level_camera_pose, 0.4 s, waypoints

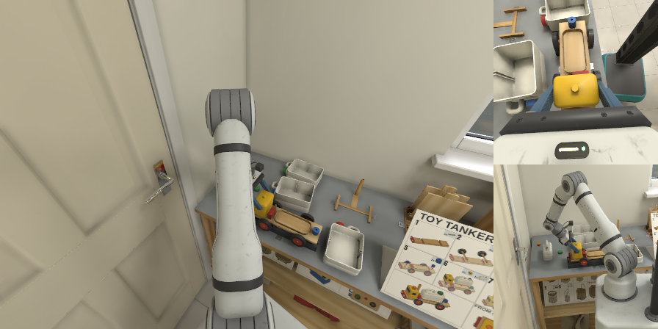R 70 650 579, 54 78 -32, -50 0 -87, 79. Base. Head -51 39. Camera 1534, 0 63 78, 100 0 0
R517663395554578468450500413079 B500500500 E500500

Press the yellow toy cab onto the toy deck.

R517663395554578468450500413068
